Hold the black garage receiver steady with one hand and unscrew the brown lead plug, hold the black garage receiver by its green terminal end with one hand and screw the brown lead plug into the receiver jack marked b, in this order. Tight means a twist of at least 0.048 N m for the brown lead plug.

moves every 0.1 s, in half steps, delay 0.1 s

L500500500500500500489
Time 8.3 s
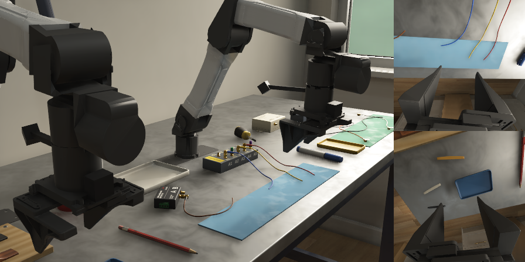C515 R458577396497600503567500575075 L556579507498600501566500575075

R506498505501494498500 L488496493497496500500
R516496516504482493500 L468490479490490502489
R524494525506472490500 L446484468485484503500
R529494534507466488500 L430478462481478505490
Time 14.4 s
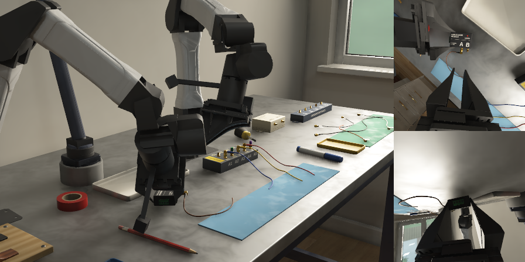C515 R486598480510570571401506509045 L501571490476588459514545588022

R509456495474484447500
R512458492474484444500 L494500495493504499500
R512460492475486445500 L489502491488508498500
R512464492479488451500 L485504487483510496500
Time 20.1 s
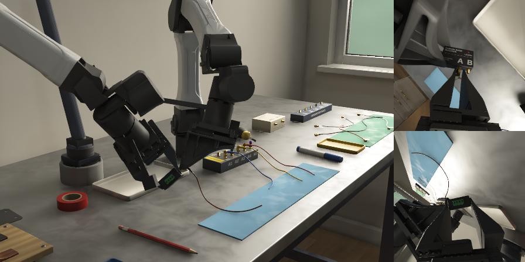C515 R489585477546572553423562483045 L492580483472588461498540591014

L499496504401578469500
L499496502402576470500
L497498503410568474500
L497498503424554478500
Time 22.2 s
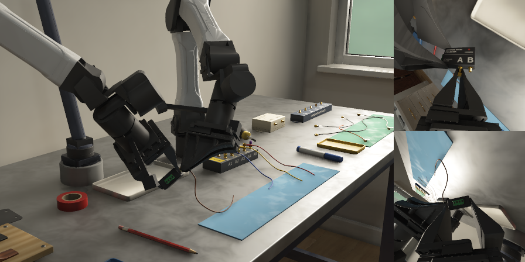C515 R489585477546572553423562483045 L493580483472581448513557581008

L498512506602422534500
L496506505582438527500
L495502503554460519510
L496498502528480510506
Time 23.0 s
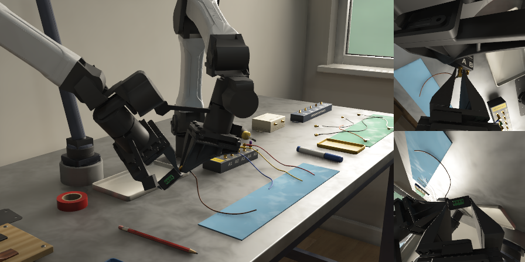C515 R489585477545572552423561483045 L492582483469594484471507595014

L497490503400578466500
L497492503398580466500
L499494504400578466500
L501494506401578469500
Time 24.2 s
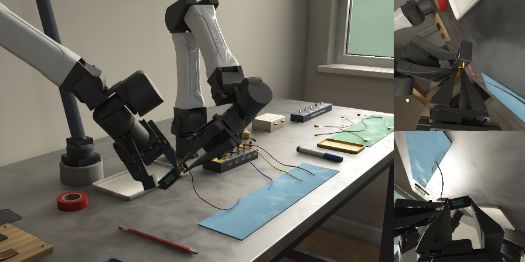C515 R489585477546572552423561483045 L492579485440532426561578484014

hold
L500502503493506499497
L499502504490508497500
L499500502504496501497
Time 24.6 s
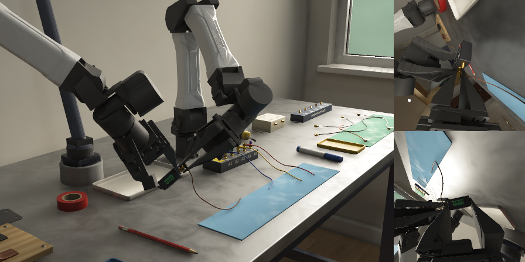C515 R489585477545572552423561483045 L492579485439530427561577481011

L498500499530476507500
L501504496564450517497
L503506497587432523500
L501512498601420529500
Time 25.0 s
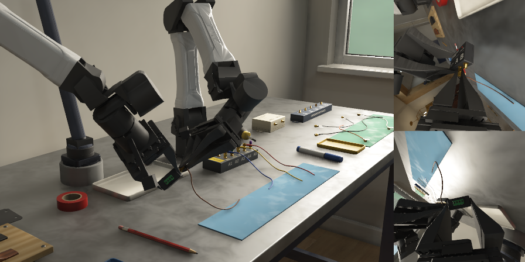C515 R489585477546572552423561483045 L492579484451545426556582513008

L500516500606418532500
L499516504606420532500
L499514507606420532500
L499514507606420532500
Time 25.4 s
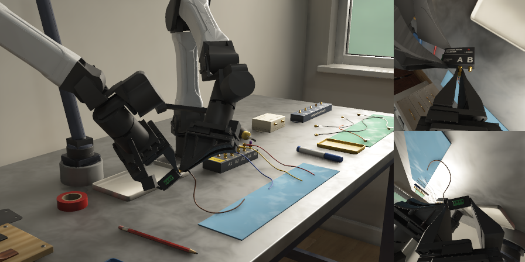C515 R489585477545572552423561483045 L492580483472581449514557581008

L498512509602422534500
L496508507581438528500
L495504506554460519506
L496500505529480512500
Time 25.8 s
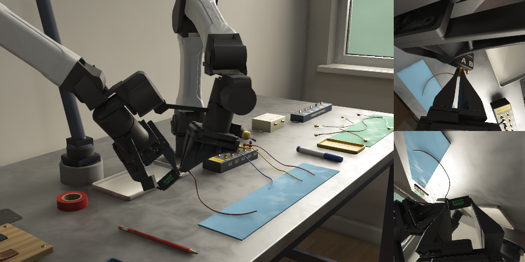C515 R489585477545573552422561483045 L492582483469594487465501594008

hold
hold
L498498499496506499500
L500496500463528488500
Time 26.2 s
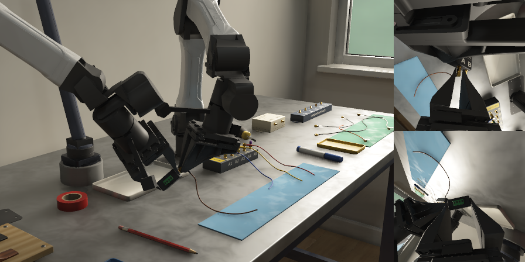C515 R489585477545573552422561483045 L492582484466594493461493592014

L500492500427556475500
L499488504405574467500
L499488504399580465500
L501492506399580465500
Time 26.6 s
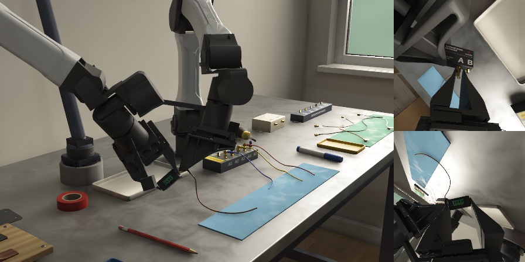C515 R489585477545573552422561483045 L492580483473588461497540592014

L501496506402578468500
L499498504401578469500
L498498506404576472500
L498496506412568474500
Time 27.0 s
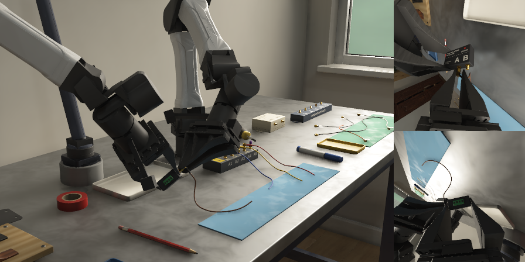C515 R488585477545573552422561483045 L492580484459557429547580537014

L499496504426556480500
L497498503453534487500
L499500504480516493500
hold
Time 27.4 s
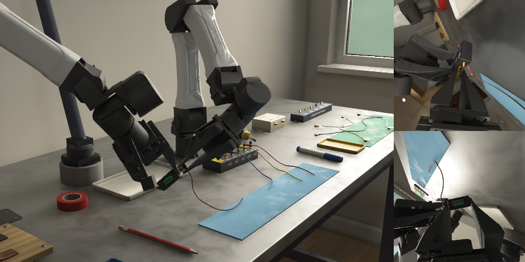C515 R489585477545573552422561483045 L492579485441533426561578486014

hold
L500500500500500503500
hold
hold
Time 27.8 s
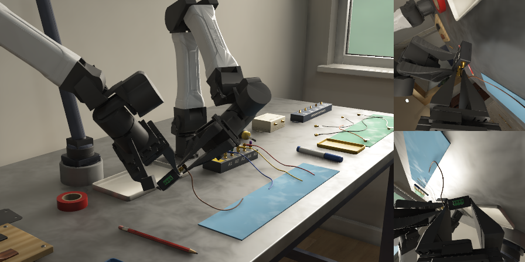C515 R488585477545573552422561483045 L492579485441532426561578485014

hold
L497500500491506498497
L497500500488508498500
L498500499506496502497
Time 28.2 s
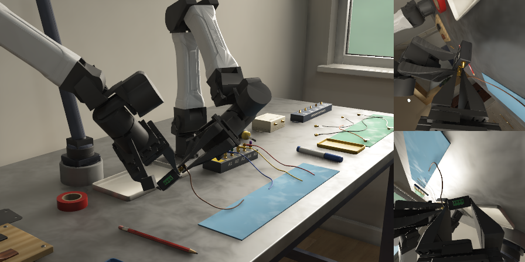C515 R488585477545573552422561483045 L492579485439530426561577481011

L497498497532476509500
L501502496564450517497
L501506498586432525500
L502512501599424531500
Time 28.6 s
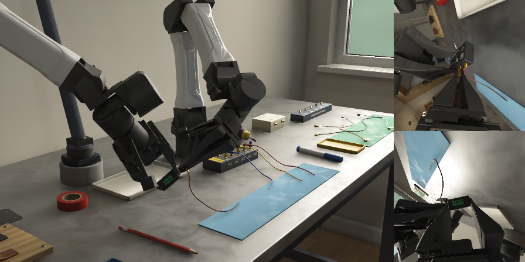C515 R489585477545573552422561483045 L491579484448541425558581505007

L500516503605420533500
L499516504606420532500
L498516506608420533500
L496514507607420535500
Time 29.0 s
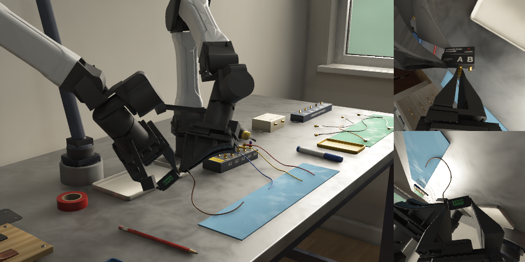C515 R488585477545573552422560483045 L492581483472581449513556582007

L496512507602424534500
L495506506579440527500
L493502505554458519507
L495498503528478510500
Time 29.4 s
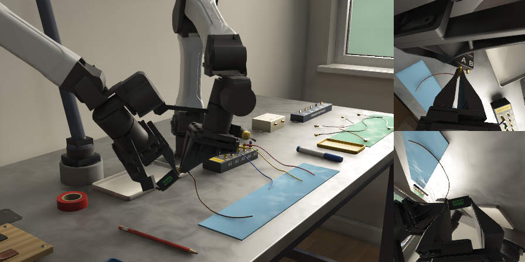C515 R488586477544573552422560483045 L492583483469594488466501594007

hold
hold
L497500497494506501500
L498496499464530490500
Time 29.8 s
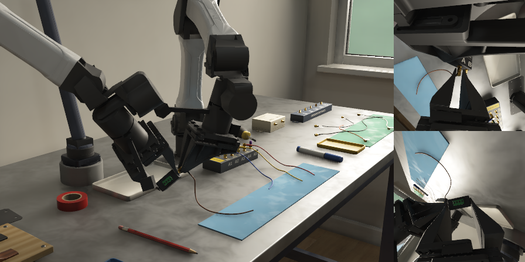C515 R488586477544573552422560482045 L492582483467594493460493591014

L499494502428556477500
L499490507405574467500
L502488504399578465500
L500492503400578466500
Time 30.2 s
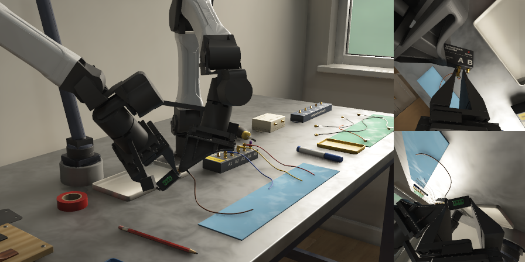C515 R488586477544573552422560482045 L492581484473588461497540592014

L499494504400578466500
L498496506401578469500
L498496506402576470500
L497496503411570472500
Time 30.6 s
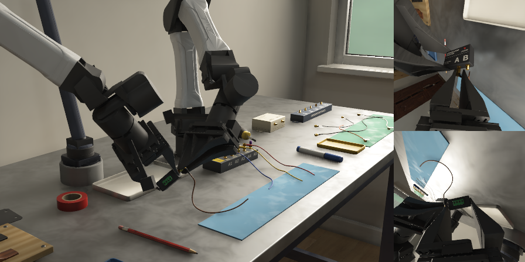C515 R488586477544573552422560482045 L492580484459558429546580538014

L497494503424558478500
L499496504453536487500
L499500504478516495500
hold
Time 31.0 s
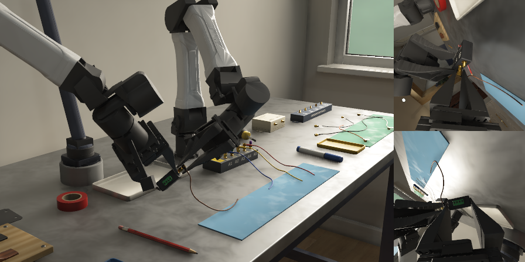C515 R488586477544573552422560482045 L492579485441533426561578486014

hold
L499502502502500501500
hold
hold
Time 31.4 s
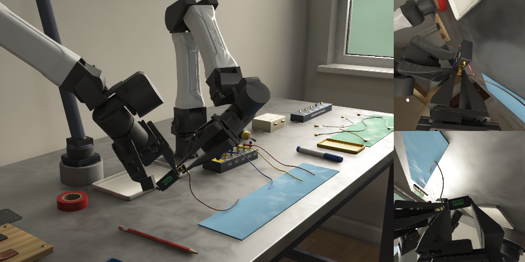C515 R488586477544573552422560482045 L491579484440532426561578484014

L499504504497502500500
L496506507494506498497
L495506506491508498500
hold
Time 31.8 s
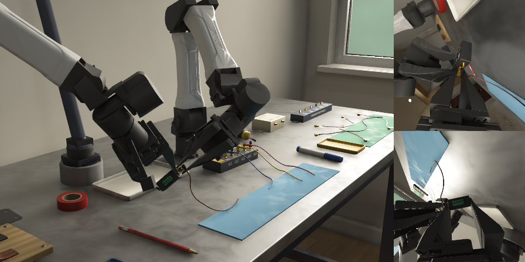C515 R488586477544573552422560482045 L491579485439531427562576481011

L497500500510492503497
L500498497534474510500
L503502497564450517497
L503506497586432525500
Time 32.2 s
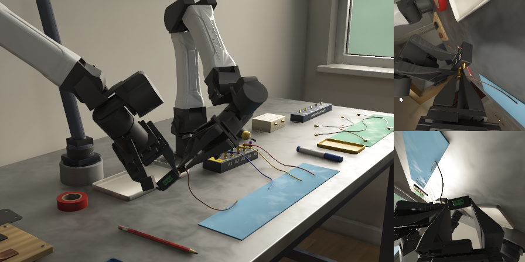C515 R488586477545573552422560482045 L491579485445537425559580496007

L504510498601422529500
L503514500606418532500
L503516503608418533500
L502516504606418532500
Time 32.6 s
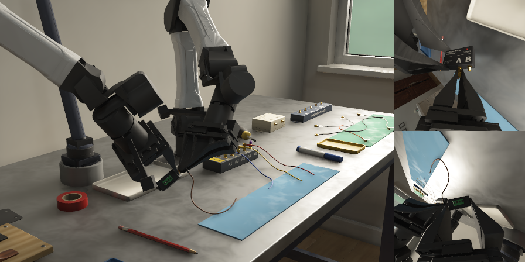C515 R488586477545573552422560482045 L491580483468573440527568568007

L501514506608418533500
L501512506604422532500
L499508504582440527500
L496504505554460519507
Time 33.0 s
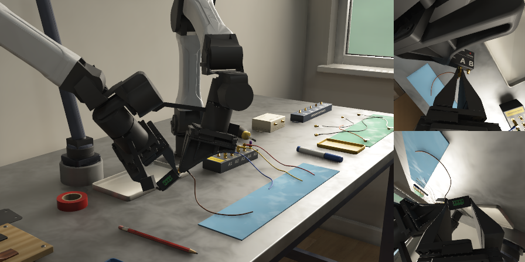C515 R488586477544573552422560482045 L491582483470594481473511596007

L497502503528478510500
L497500500506496502500
L498496499465528489500
L502492501428556477500
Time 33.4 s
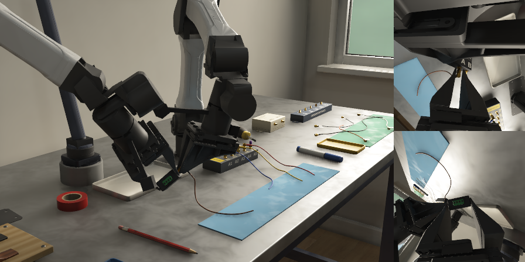C515 R488586477544573552422560482045 L491582483467594491463495593014

L498490506405572467500
L499490504399578465500
L501494506399578465500
L499496507400578466500
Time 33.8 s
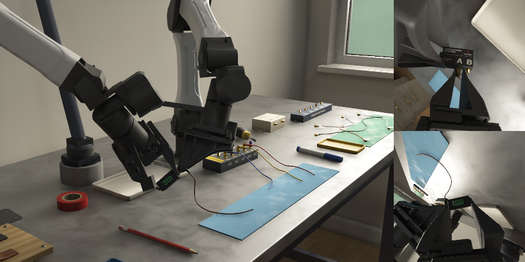C515 R488586477544573552422560482045 L491581484472582451511554583014

L499496507401578469500
L496498507405576470500
L498498509411570472500
L499496507424558478500
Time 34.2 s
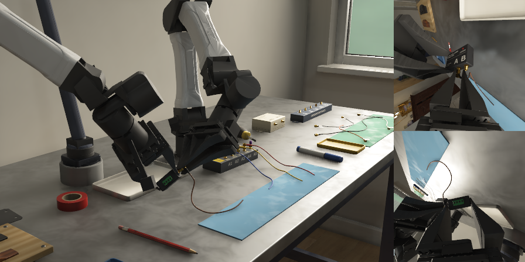C515 R488586477544573552422560482045 L491580485453549426554582520014

L499498504452536486500
hold
L499500502496504499500
L500502503
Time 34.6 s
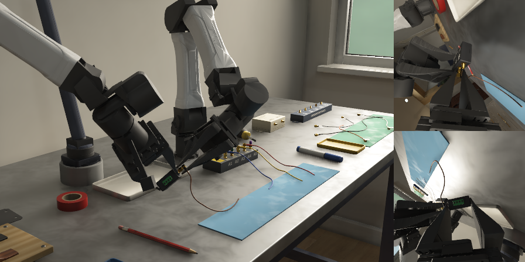C515 R488586477544573552422560482045 L491579485441532426561578485014

hold
hold
L499502502493506499497
L500500500488510498500
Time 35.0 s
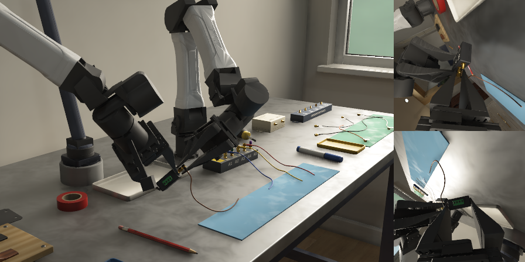C515 R488586477544573552422560482045 L491579485441532426561578485014

L498498499506496502497
L500496497531476510500
L504500493561450517497
L504504493586434525500
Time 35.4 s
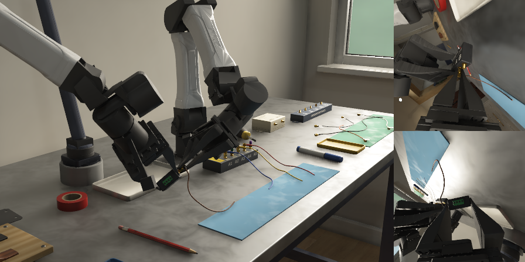C515 R488585477545573552422560482045 L491579485445537425559581497007

L504508495599424528500
L504514498603420529500
L502514501605418530500
L500516503608418533500
